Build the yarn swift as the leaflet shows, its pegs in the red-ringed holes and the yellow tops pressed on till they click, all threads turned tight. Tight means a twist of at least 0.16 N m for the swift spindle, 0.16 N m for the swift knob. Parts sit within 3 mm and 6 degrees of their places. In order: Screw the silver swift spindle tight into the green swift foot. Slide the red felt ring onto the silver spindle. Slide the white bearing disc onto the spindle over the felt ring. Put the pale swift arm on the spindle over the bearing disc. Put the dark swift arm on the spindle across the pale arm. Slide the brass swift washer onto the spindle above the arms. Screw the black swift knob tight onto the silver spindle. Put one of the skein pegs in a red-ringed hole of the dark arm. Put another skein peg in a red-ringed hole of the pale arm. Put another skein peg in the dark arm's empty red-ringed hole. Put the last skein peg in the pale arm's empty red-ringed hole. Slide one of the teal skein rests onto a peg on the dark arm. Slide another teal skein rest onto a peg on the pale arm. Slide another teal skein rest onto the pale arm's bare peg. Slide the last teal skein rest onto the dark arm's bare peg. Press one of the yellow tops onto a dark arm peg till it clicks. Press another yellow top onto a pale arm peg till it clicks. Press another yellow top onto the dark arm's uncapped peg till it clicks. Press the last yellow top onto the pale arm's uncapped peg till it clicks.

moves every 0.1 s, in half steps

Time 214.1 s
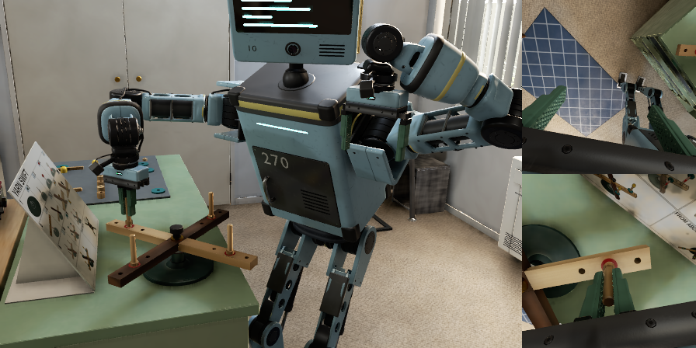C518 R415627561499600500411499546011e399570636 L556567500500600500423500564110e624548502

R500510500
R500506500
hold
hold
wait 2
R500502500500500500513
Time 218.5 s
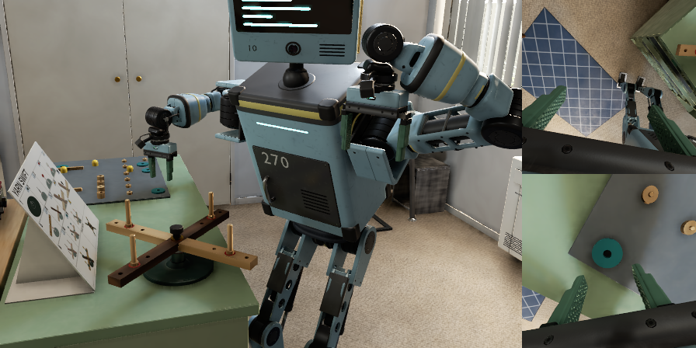C518 R415644682500600500411500546061e474578730 L556567500500600500423500564110e625548502

hold
R500504500
hold
hold
R495510491
R491520482
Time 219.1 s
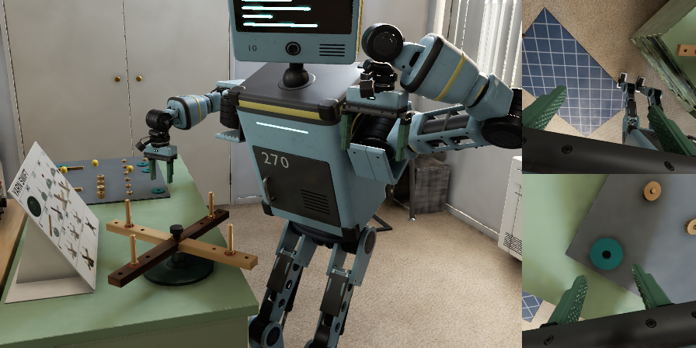C518 R415646682500600500411500546061e473579730 L556567500500600500423500564110e625548502

R487530480e470514495
R487534482e470514495
R492530488e480510497
R497520493e490506498
hold
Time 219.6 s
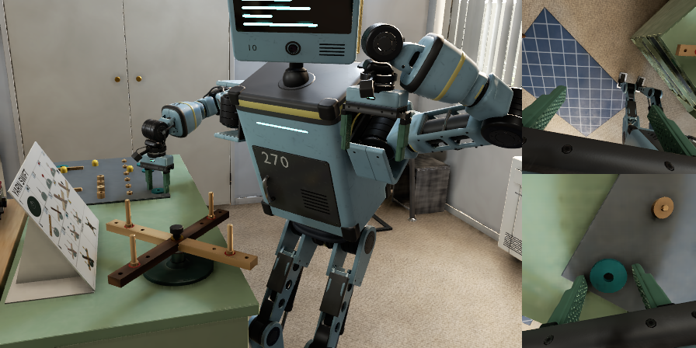C518 R412654678500600500411500546061e467581729 L556567500500600500423500564110e625548502

R500502500
R500500500500500500475
hold
hold
hold
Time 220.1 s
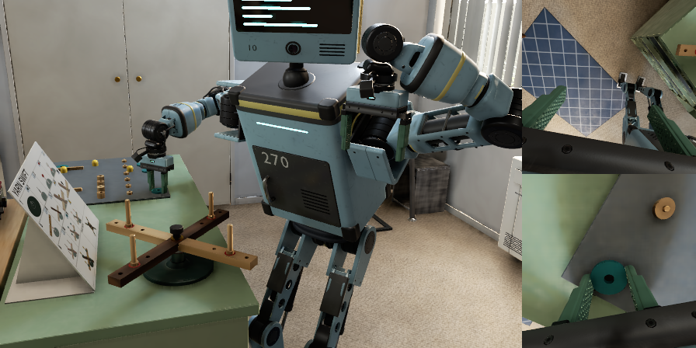C518 R412654678500600500411500546043e467581729 L556567500500600500423500564110e625548502

hold
hold
R500486500500500500490
R500468498
R498454487
R495450473e482500497
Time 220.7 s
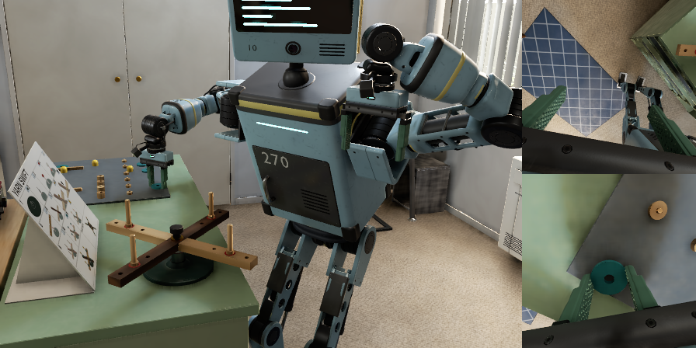C518 R412649677500600500411500546043e467580729 L556567500500600500423500564110e625548502

R487458447e449504487
R479468421e419500478
R478470403e398500466
R481468397e396500458
R481466395e395494449
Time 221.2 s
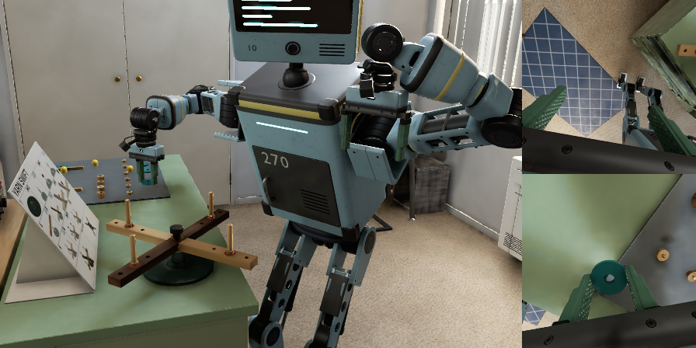C518 R407638656500600500411500546043e446580722 L556567500500600500423500564110e625548502

R486468394e396490442
R488468392e400488430
R492468395
R496466394
R496462392
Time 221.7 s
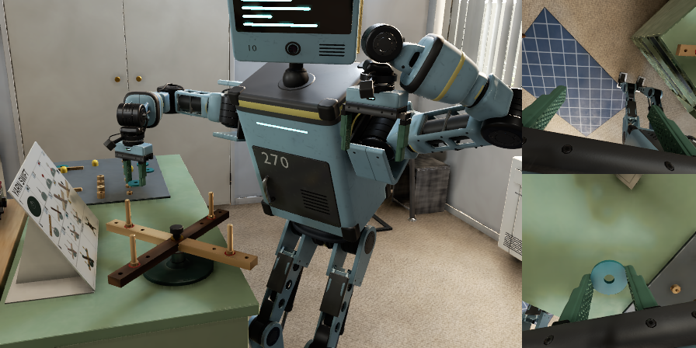C518 R404629628500600501411500546043e420576703 L556567500500600500423500564110e625548502

R500466394
R504468395
R506466393
R508466394e455470395
R514466395
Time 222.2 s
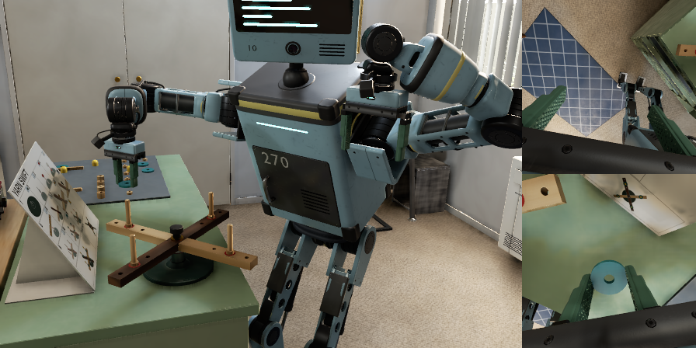C518 R405620599500600501411500546043e403569675 L556567500500600500423500564110e625548502

R516464395
R520466396498500500500
R522470396
R526482397
R528490393
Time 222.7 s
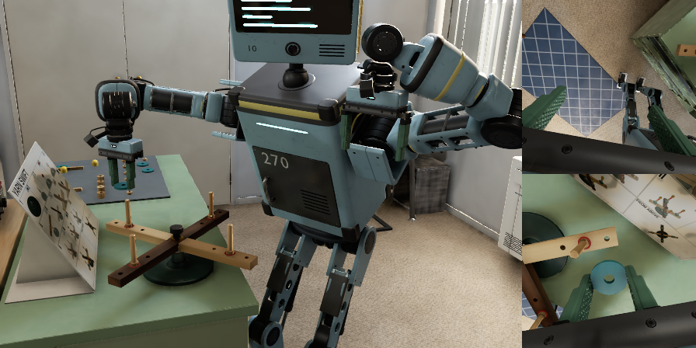C518 R410613574500600500411500546043e399563646 L556567500500600500423500564110e624548502

R532494394e512484393
R536494395e520482394
R538496395
R542496396
R544494398
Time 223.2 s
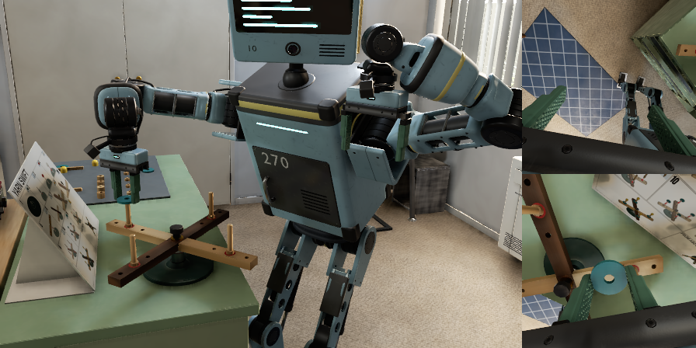C518 R419611545500600501411500546043e405560617 L556567500500600500423500564110e624548502

R545496402
R547496407
R545496414
R538502431
R527508452
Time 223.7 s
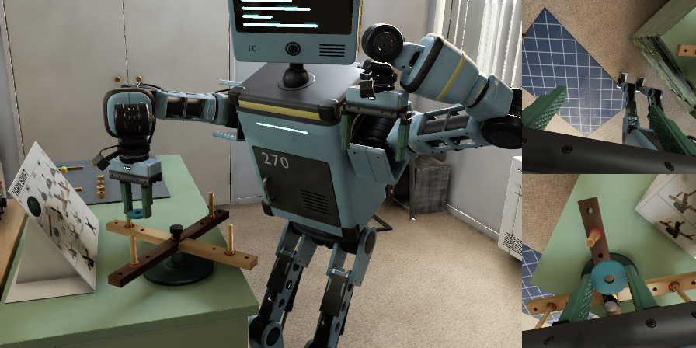C518 R432610519500600501411500546043e419560594 L556567500500600500423500564110e624548502

R512514476
R504518490
R500514498
R500506500
hold
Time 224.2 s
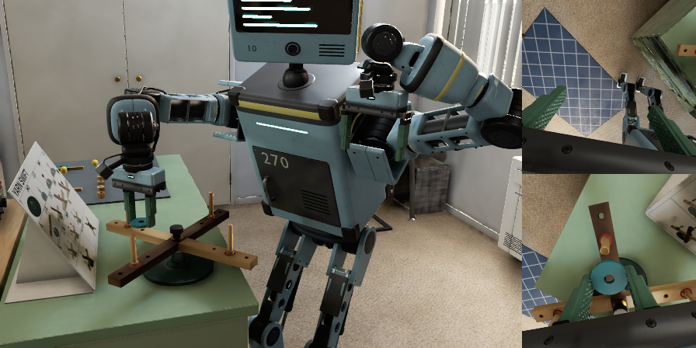C518 R434613515500600500411500546043e421562591 L556567500500600500423500564110e624548502

hold
R493500491
R487500480
R485502471
R483504467
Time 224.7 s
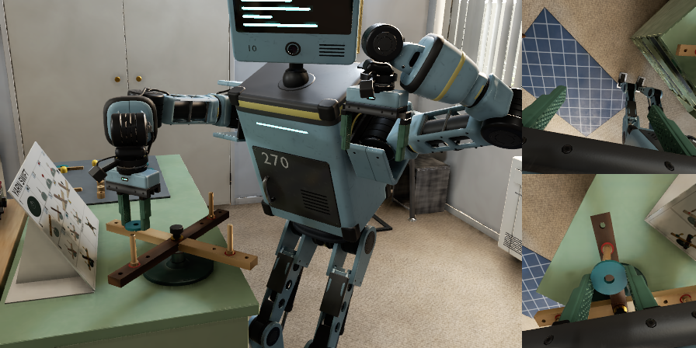C518 R431614511500600500411500546043e424562588 L556567500500600500423500564110e625548502

R486510475
R492514488
R496514497
R500510500
R502506500
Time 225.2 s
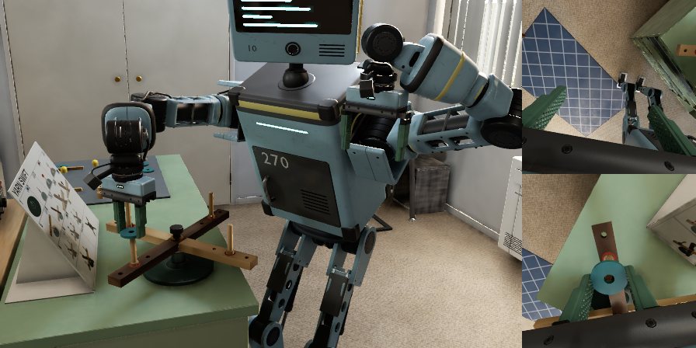C518 R430617508500600500411500546043e426564585 L556567500500600500423500564110e625548502

R502506502
R502506502
R500508500
R498510498
R500514498
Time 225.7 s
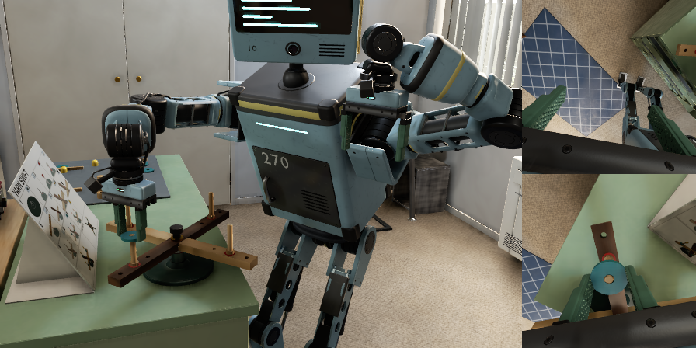C518 R430619508500600500411500546043e426565585 L556567500500600500423500564110e625548502

R500514500
R500512500
R500508500
hold
hold
hold
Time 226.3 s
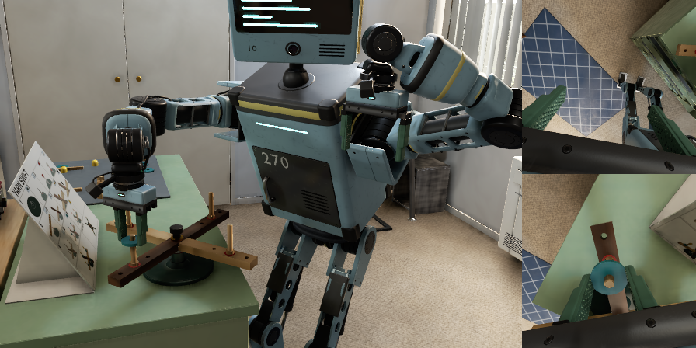C518 R430621508500600500411500546043e426566585 L556567500500600500423500564110e625548502

R500510502
R500522500
R500536500
R500540500
R500538500
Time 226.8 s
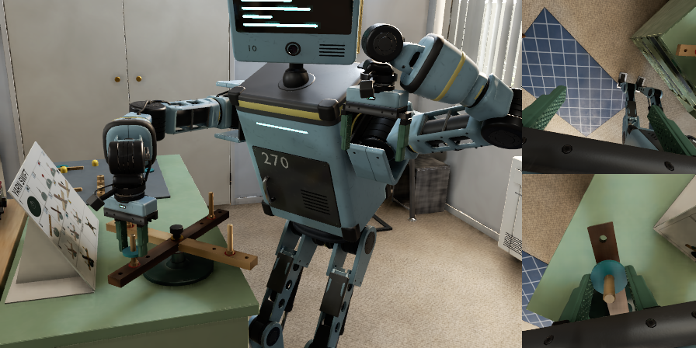C518 R430629509500600500411500546043e426570585 L556567500500600500423500564110e625548502

R498532500
R500522500
R500514500500500500517
R500506500
R500504500
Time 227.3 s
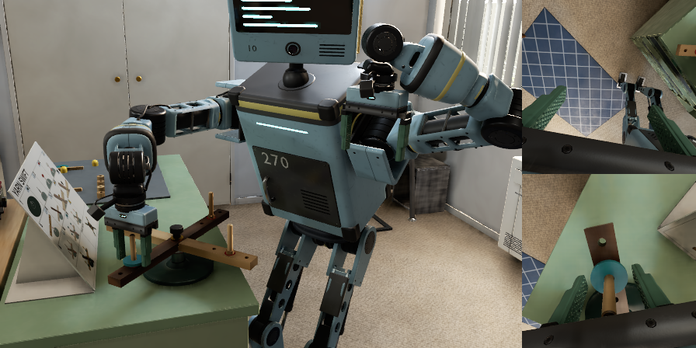C518 R430633508500600500411500546060e426573585 L556567500500600500423500564110e625548502

hold
hold
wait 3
R500484500
R500466500
R500440500
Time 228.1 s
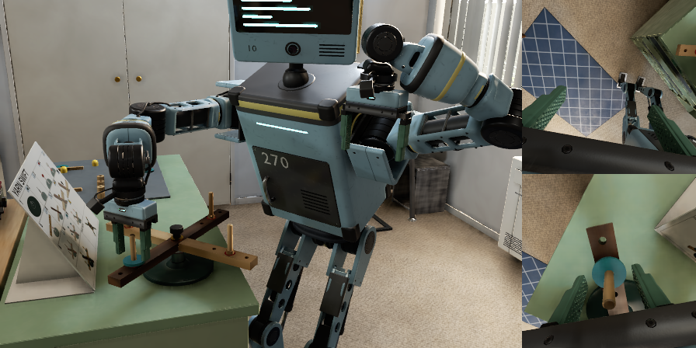C518 R430628508500600500411500546060e425571585 L556567500500600500423500564110e625548502

R500424502
R499416506
R497426516e493456515
R496454534e477464528
R493482554e457484549
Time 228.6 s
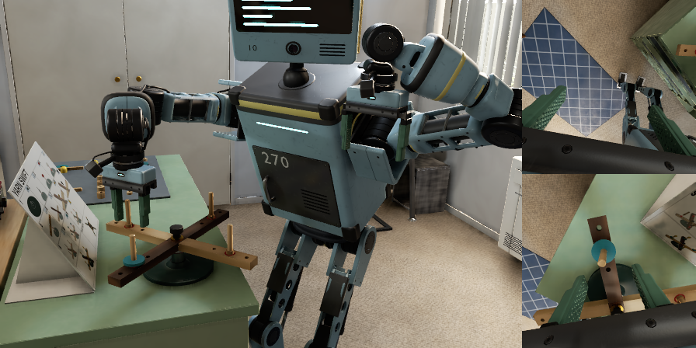C518 R429611514500600500411500546060e423560589 L556567500500600500423500564110e625548502

R486500579e439496571
R481502598
R481504608
R483502609
R483504611
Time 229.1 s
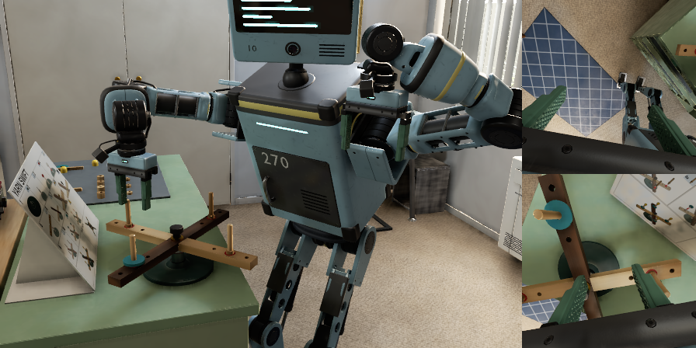C518 R425612540500600499411500546060e407560612 L556567500500600500423499564110e625548502

R483504609
R481504608
R481504610
R483508611e483508611
R483512611e491510612
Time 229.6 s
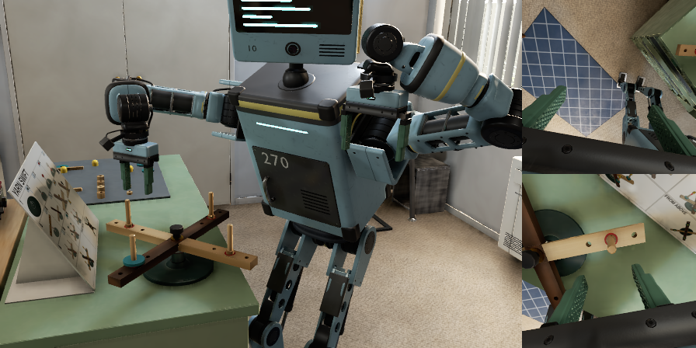C518 R420613570500600499411500546060e399562641 L556567500500600500423499564110e625548502

R481514608e499512611
R481518608
R481518608
R481520608
R482518606
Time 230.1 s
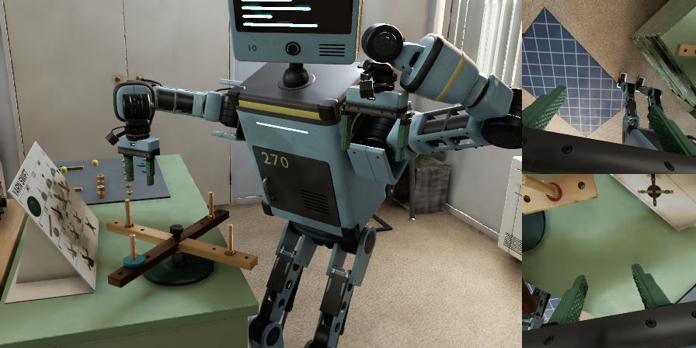C518 R416618599500600499411500546060e402568672 L556567500500600500423500564110e625548502

R484518607
R483518609
R481518608
R482518606
R481518608
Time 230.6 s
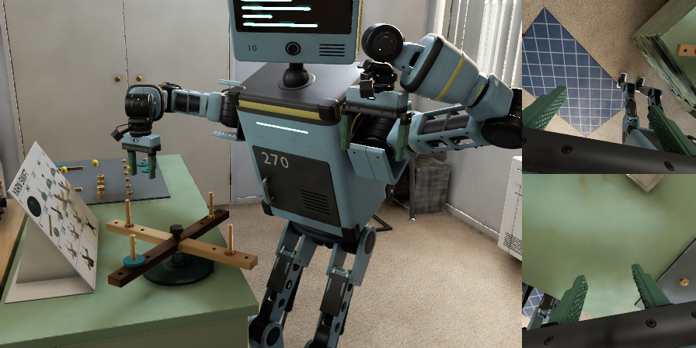C518 R412622625500600499411501546060e419575701 L556567500500600500423499564110e625548502

R483518609e589530586
R483518609e593530573
R482518606e594526565
R482518606e594522555
R482518606e590516544
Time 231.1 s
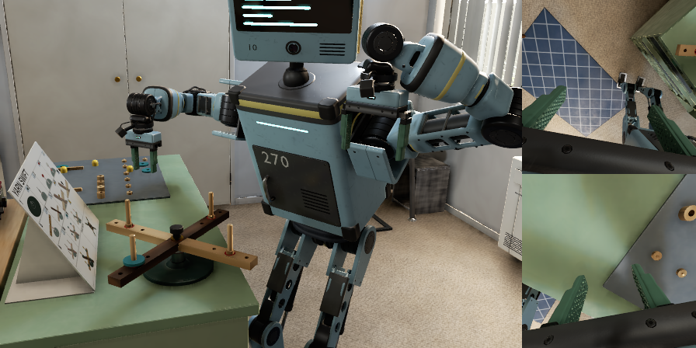C518 R407628657501600499411501546060e444582721 L556567500500600500423500564110e625548502

R483520609e584514533
R481516608502500502500e580510528
R483518609e572506520
R484518607502500500500e560506514
R482518606e551504511
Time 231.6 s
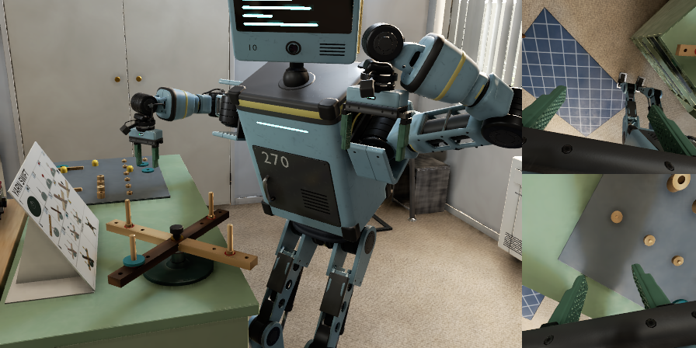C518 R402633686500600500411500546060e465585728 L556567500500600500423500564110e625548502

R482518606e543504507
R482518606e535500506
R484518607e528496505
R484518607e518496503
R483518609e506500501
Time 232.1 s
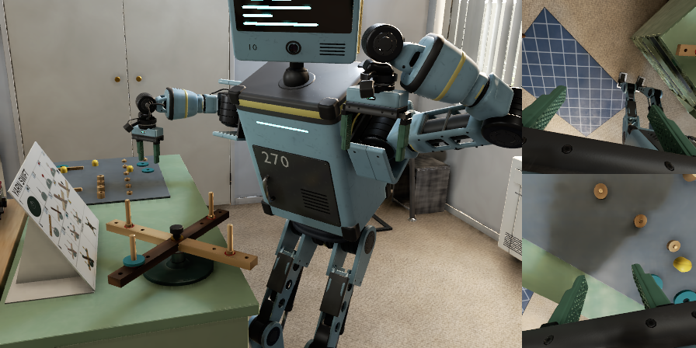C518 R398637712500600499411500546060e473585729 L556567500500600500423500564110e625548502

R482518606e496500499
R483518601e492502499
R484516591e486502498
R488514571e488502498
R490518549
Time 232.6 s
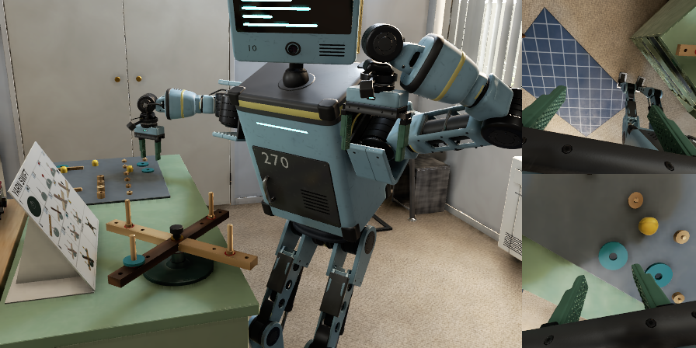C518 R395642738500600499411500546060e471586729 L556567500500600500423500564110e625548502

R492520525
R496522510
R500514502
hold
hold
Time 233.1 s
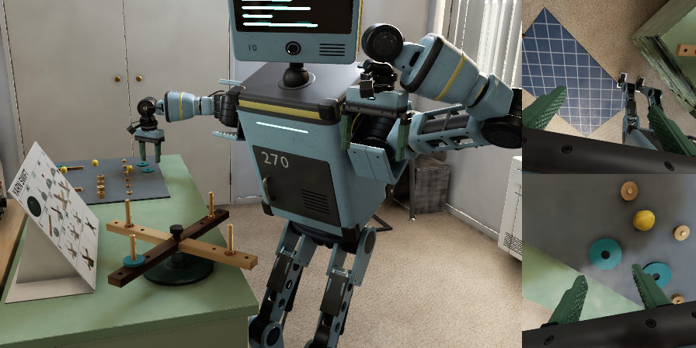C518 R394645741500600500411500546060e470587729 L556567500500600500423500564110e625548502

R495508491
R493520483
R490532478
R489536480e493520495
R494530487
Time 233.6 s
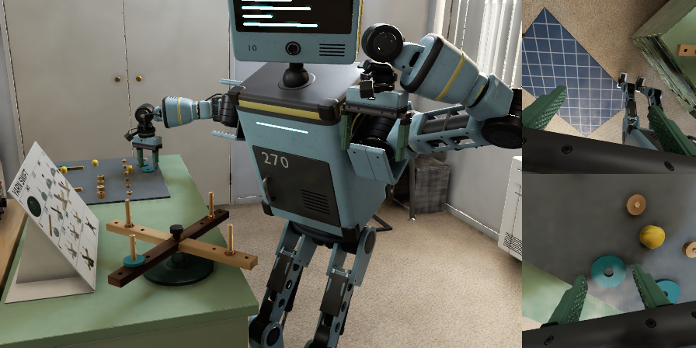C518 R392652736500600500411500546060e468589728 L556567500500600500423500564110e625548502

R497518495
R498508500
hold
hold
R500500500500500500476
hold
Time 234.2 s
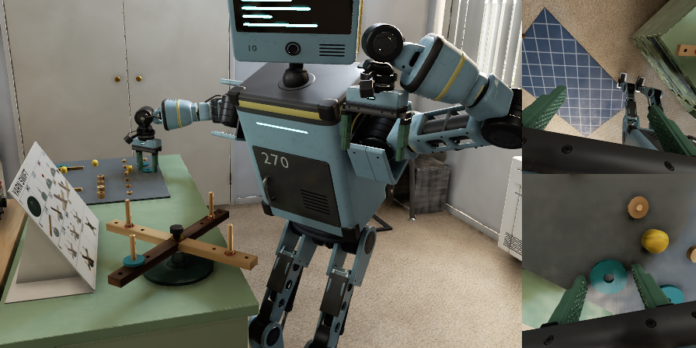C518 R392654736500600500411500546060e467590728 L556567500500600500423500564110e625548502

hold
hold
hold
hold
R502486500500500500490
R500468498
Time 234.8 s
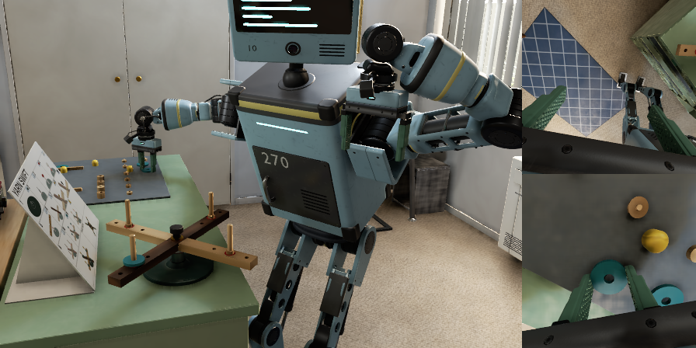C518 R392653736500600500411500546043e468590728 L556567500500600500423500564110e625548502

R500456488
R497456471e500490502
R495468446
R491480421
R492486403e484498497
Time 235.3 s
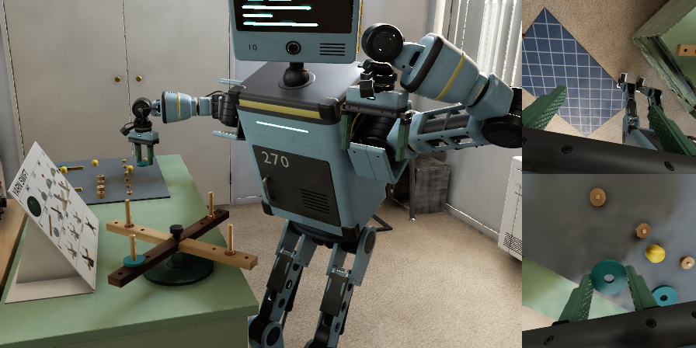C518 R391644728500600500411500546043e467587728 L556567500500600500423500564110e625548502

R494486393e480500497
R497486390e475502494 Le500500500
R499484390e469498493
R503486391e463502490
R505480389e461500489
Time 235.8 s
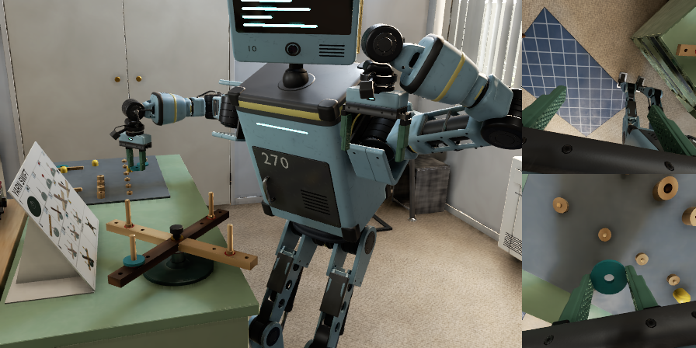C518 R390640696500600501411500546043e460587727 L556567500500600500423500564110e624548502

R508484392e456500486
R510484392e450496483
R512484393e447494481
R515484391e439490475
R519484392e436488473
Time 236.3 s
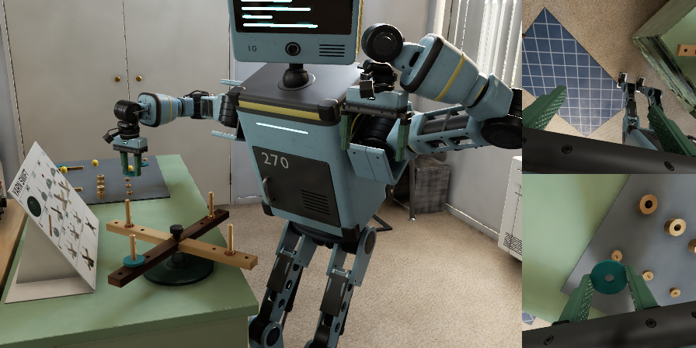C518 R393635667500600501411500546043e446585722 L556567500500600500423500564110e624548502

R523482392e435486466
R527484393e432486460
R528484395
R530482396498500500500
R534482396
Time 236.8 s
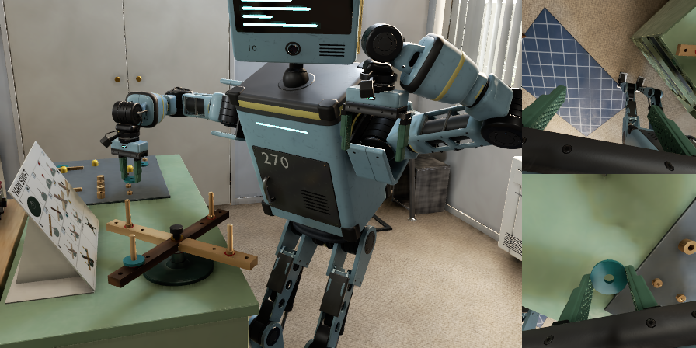C518 R399631641500600501411499546043e427580710 L556567500500600500423500564110e625548502

R540484399
R544484398
R546482400
R547482403
R551482403e446464401
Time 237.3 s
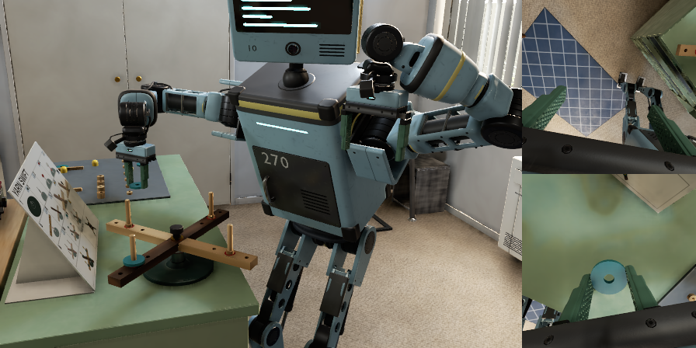C518 R410627614500600500411499546043e409572688 L556567500500600500423500564110e625548502

R555484406e455460397
R557482406e463462394
R560484409e473466388
R562484411e481468385
R564484414e488472390
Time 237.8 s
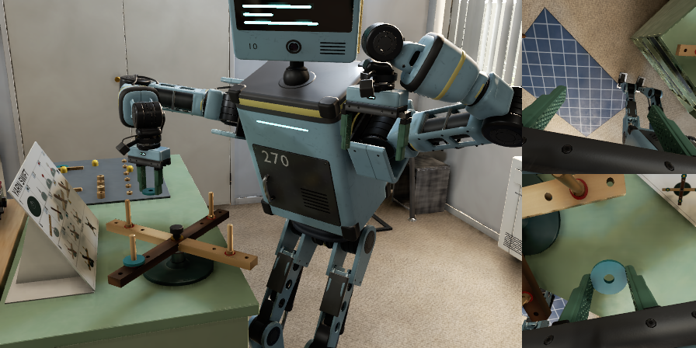C518 R426622586500600501411499546043e400562658 L556567500500600500423500564110e625548502

R568484414e497478388
R571478415e507472388
R575484419e517472387
R574486421e525478391
R576484422e532480394
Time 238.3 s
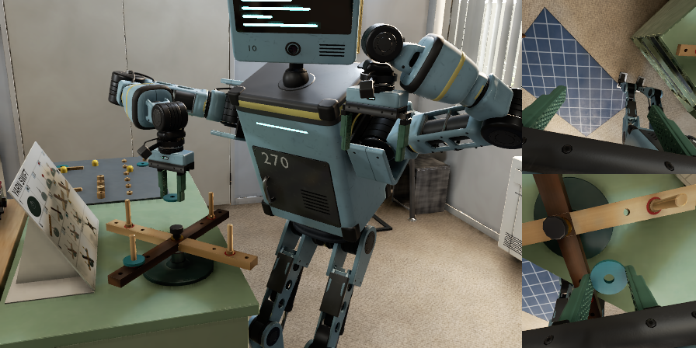C518 R443618566499600501411499546043e403556627 L556567500500600500423500564110e625548502

R580484424498500498500e537484401
R582486427e545484404
R583484429
R585484431
R586486434
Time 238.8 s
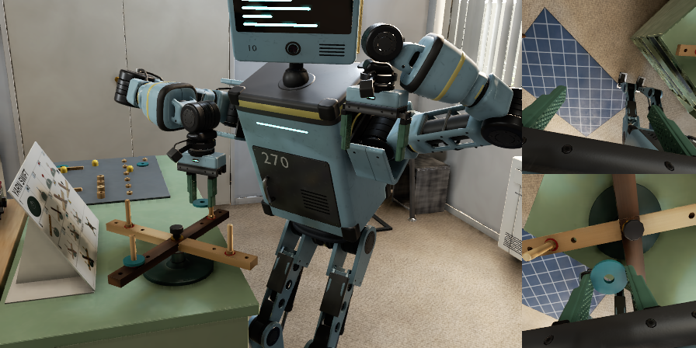C518 R467613544500600500411500546043e416551601 L556567500500600500423500564110e625548502

R582486439
R576488446
R560494460
R544502471
R523512484
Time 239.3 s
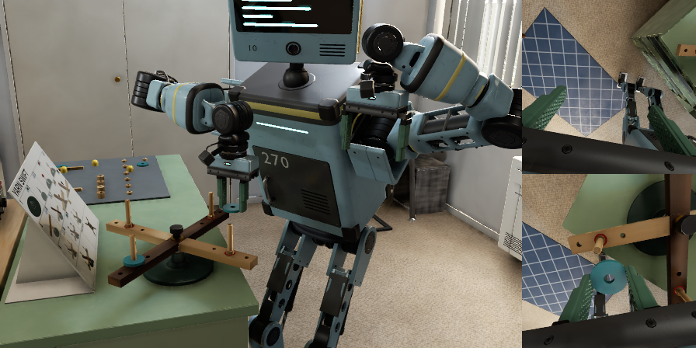C518 R485611531500600500411500546043e431551585 L556567500500600500423500564110e625548502

R509518493
R500514498
hold
hold
hold
R495500491
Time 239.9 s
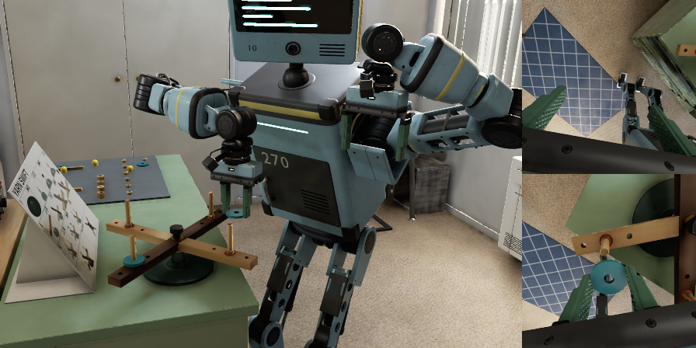C518 R486614530500600500411500546043e431552584 L556567500500600500423500564110e625548502

R489500480
R485502471
R483504469
R486508477
R492512488
